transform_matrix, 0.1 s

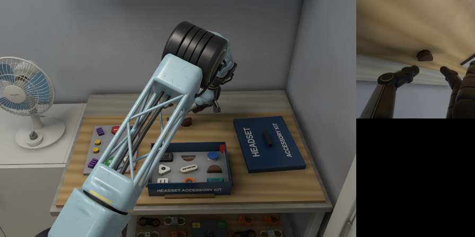R 796 -440 77, 37 24 -90, -21 96 17, 55, tips 0 -3 171, 30 127 155, 0 75 178, -30 127 155. Base. Camera -302 -151 943, 77 -15 -63, -22 -98 -3
matrix: -0.905 -0.212 0.368 0.796 -0.128 0.962 0.240 -0.440 -0.406 0.170 -0.898 0.077; gripper: 0.055; thumb: 0.000 -0.003 0.171; index: 0.030 0.127 0.155; middle: 0.000 0.075 0.178; ring: -0.030 0.127 0.155
base: 0.000 0.000 0.000

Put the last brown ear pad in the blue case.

matrix: -0.905 -0.212 0.368 0.796 -0.128 0.962 0.240 -0.440 -0.405 0.170 -0.898 0.066; gripper: 0.056; thumb: 0.000 -0.003 0.170; index: 0.030 0.127 0.154; middle: 0.000 0.076 0.178; ring: -0.030 0.129 0.153
